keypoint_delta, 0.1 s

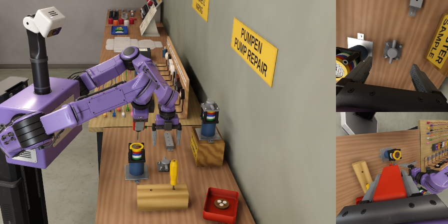R -81 593 1181, -8 83 55, -10 -56 83, 46. L 20 805 1411, 0 100 1, 99 0 12, 93. Base. Camera 938, 1 43 90, 100 -4 0

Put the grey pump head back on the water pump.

R500499500498495508500506491 L502554501501500500501501501 B500500500
